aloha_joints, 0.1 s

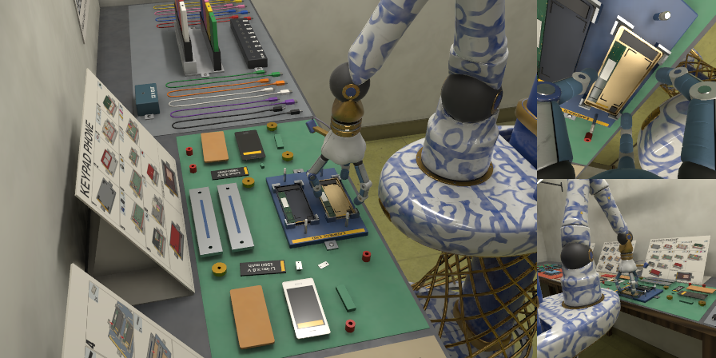R joints -36 10 -41 147 14 26 164, 311 -14 42, -1 -1 -100, -100 1 1, 80, tips 0 -48 147, 42 24 147, -42 24 147. Torso joints 503. Base. Camera 662 822 768, -18 -77 -62, -97 23 -1
[-0.627, 0.175, -0.707, 2.565, 0.237, 0.461, 2.865, 0.57, 0.000, -0.048, 0.147, 0.042, 0.024, 0.147, -0.042, 0.024, 0.147, 0.503, 0.000, 0.000, 0.000]

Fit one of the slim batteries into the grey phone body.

[-0.640, 0.163, -0.718, 2.561, 0.216, 0.473, 2.887, 0.56, 0.000, -0.048, 0.146, 0.042, 0.024, 0.147, -0.042, 0.024, 0.146, 0.503, 0.000, 0.000, 0.000]
